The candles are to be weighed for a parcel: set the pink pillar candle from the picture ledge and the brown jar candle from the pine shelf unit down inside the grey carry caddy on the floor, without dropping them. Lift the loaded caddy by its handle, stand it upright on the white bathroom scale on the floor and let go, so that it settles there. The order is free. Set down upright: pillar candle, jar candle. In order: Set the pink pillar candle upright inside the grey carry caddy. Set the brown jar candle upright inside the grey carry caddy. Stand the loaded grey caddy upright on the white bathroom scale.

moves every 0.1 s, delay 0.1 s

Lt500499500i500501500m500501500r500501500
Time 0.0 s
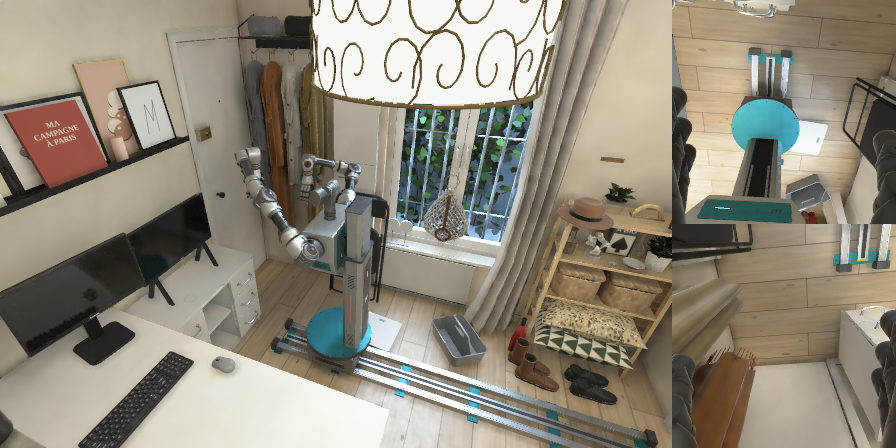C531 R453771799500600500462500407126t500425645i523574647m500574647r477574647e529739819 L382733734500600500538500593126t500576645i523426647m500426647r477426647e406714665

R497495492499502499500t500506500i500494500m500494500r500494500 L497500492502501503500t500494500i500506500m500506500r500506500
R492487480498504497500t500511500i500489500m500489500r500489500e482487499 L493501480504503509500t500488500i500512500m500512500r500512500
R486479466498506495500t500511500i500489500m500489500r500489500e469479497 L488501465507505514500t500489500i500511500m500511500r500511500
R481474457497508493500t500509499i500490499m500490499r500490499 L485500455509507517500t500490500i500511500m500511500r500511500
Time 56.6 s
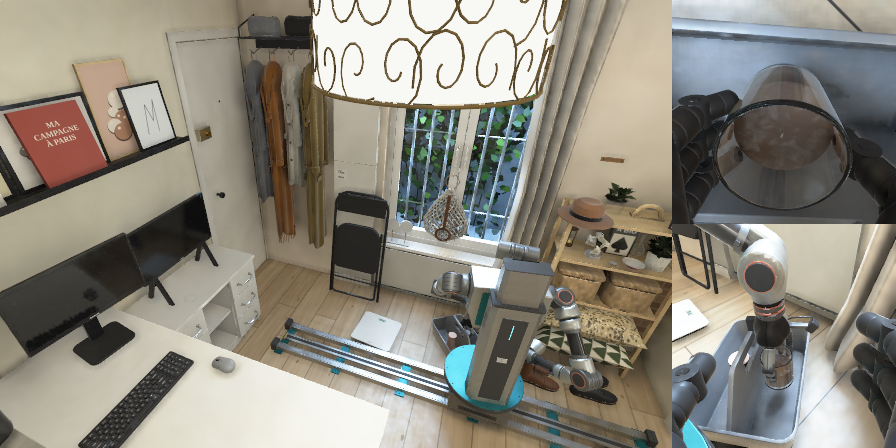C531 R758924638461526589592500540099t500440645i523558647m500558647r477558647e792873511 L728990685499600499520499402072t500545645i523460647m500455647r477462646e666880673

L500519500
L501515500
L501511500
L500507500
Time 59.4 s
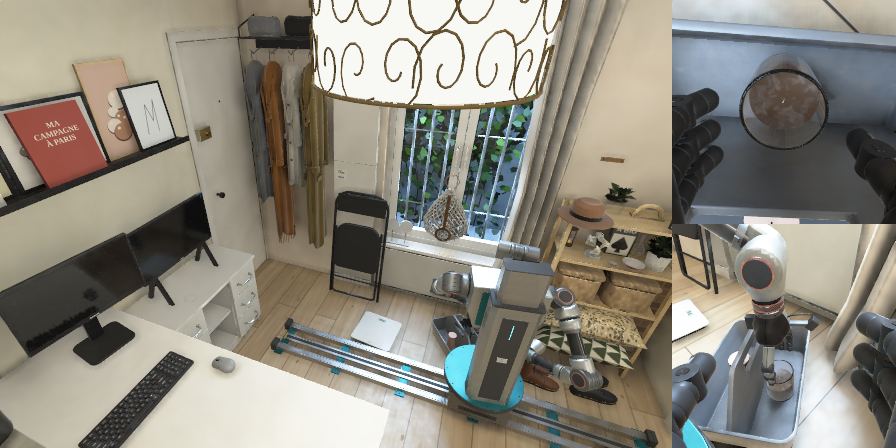C531 R758924638461526589592500540099t500440645i523558647m500558647r477558647e792873511 L728985685500600500520500402090t500554645i523447647m500447647r477447647e662876677

L500501500
hold
hold
L500500501
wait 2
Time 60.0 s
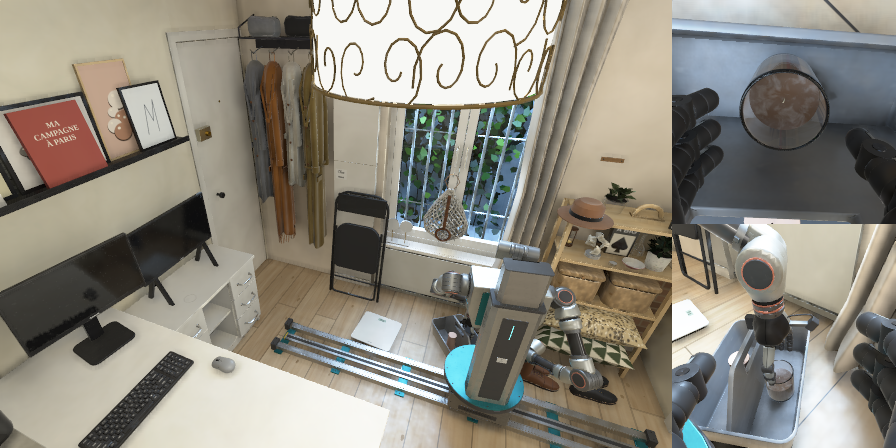C531 R758924638461526589592500540099t500440645i523558647m500558647r477558647e792873511 L728985685500600500520500402090t500554645i523447647m500447647r477447647e662877677

L500488500500498500500t500495500i500504500m500505500r500506500
L500473500500496500500t500489500i500510500m500510500r500511500
L500462500500494500500t500489500i500511500m500511500r500512500
L499455499500493500500t500491500i500511500m500511500r500512500e481484515
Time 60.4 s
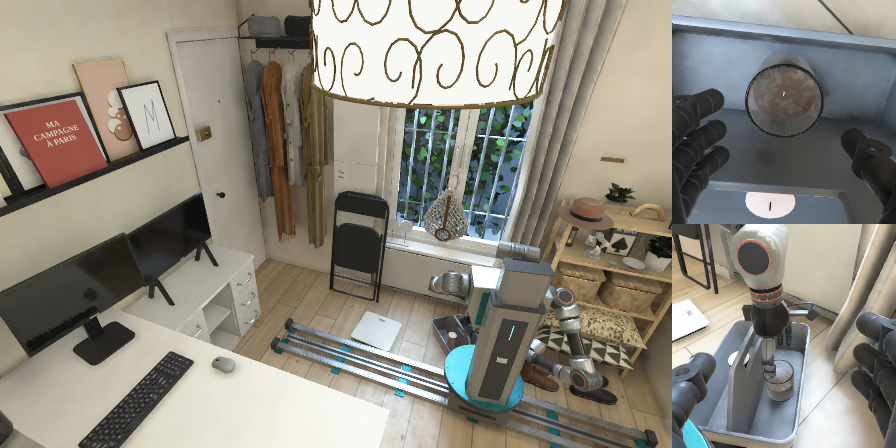C531 R758924638461526589592500540099t500440645i523558647m500558647r477558647e792873511 L728974685501600500526500403075t500547645i523455647m500455647r477456646e658872682

L498452499499490500500i500511500m500512500r500512500
L496454499499486501500t500496500i500512500m500512500r500512500
L490464498499479501500t500495500i500512500m500512500r500512500
L484475497499472500500t500490500i500511500m500510500r500505500
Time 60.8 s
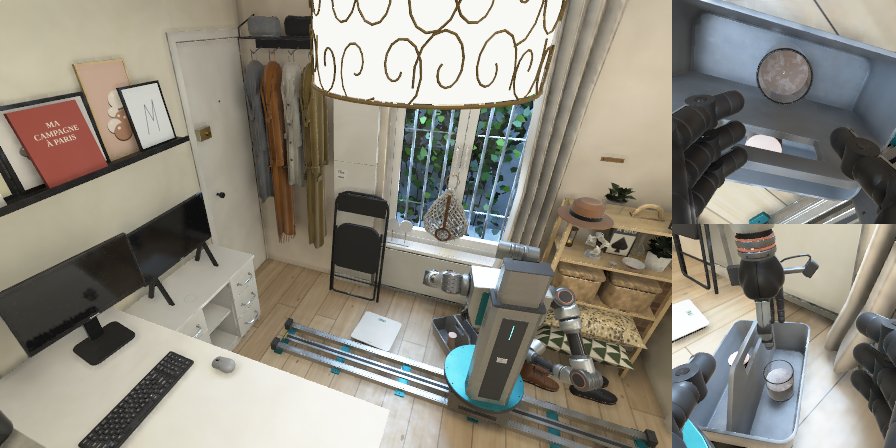C531 R758924638461526589592500540099t500440645i523558647m500558647r477558647e792873511 L726955684501600500547500412056t500542645i523468647m500468647r477469647e649865687

L481484496500469501500t500488500i500506500m500506500r500505500
L481489496500468501500t500488500i500504500m500504500r500503500
L483492497499468500500t500497499i500504499m500503499r500504499
L484495497499469500500t500489497i500508498m500508498r500508498
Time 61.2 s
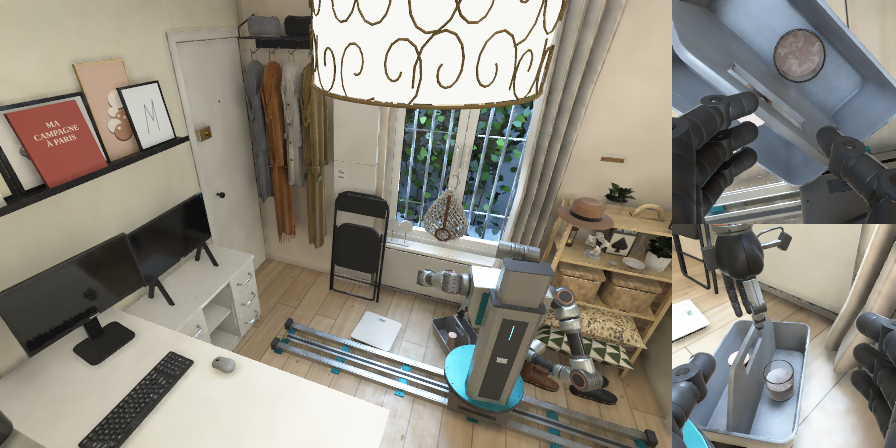C531 R758924638461526589592500540099t500440645i523558647m500558647r477558647e792873511 L718949683501600500583500444038t500531645i523474647m500474647r477474646e638865685

L489500498500469500500t500496500i500501500m500501500r500501500
L494506498500469501500t500492499i500502500m500503500r500502500
L497510499500469501500t500500501i500497501m500497501r500497501
L500512500500469500500
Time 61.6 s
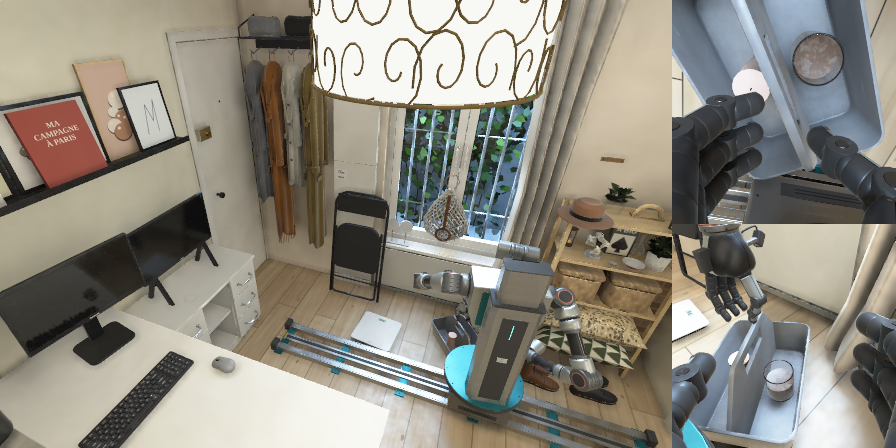C531 R758924638461526589592500540099t500440645i523558647m500558647r477558647e792873511 L714951682500600500599500489029t500525644i523478646m500478646r477477646e634869681

L500511500500474500500
L500508500500480500500
L500504500500489500500i500499500
hold
